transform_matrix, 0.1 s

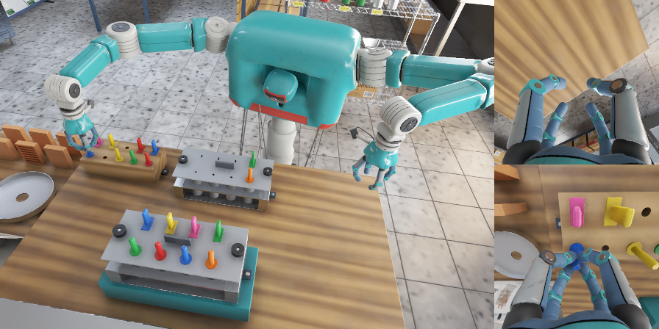R 522 -521 106, 0 0 -100, 54 84 0, 5, tips 0 -9 121, 9 0 121, 0 9 120, -9 0 120. L 369 339 183, 0 0 -100, -95 -33 0, 43, tips 0 28 123, 28 0 123, 0 -28 123, -29 0 123. Camera 1059 209 810, -67 -23 -70, -36 93 5
right matrix: -0.841 0.540 0.004 0.522 0.540 0.841 -0.001 -0.521 -0.004 0.002 -1.000 0.106; gripper: 0.005; thumb: 0.000 -0.009 0.121; index: 0.009 0.000 0.121; middle: 0.000 0.009 0.120; ring: -0.009 0.000 0.120
left matrix: 0.325 -0.946 -0.001 0.369 -0.946 -0.325 0.002 0.339 -0.002 0.001 -1.000 0.183; gripper: 0.043; thumb: 0.000 0.028 0.123; index: 0.028 0.000 0.123; middle: 0.000 -0.028 0.123; ring: -0.029 0.000 0.123

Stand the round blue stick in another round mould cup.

right matrix: -0.841 0.541 0.005 0.522 0.541 0.841 -0.001 -0.521 -0.004 0.002 -1.000 0.106; gripper: 0.000; thumb: 0.000 0.017 0.099; index: -0.026 0.000 0.086; middle: 0.000 -0.026 0.086; ring: 0.026 0.000 0.086
left matrix: 0.325 -0.946 -0.001 0.369 -0.946 -0.325 0.002 0.340 -0.002 0.001 -1.000 0.183; gripper: 0.044; middle: 0.000 -0.029 0.123
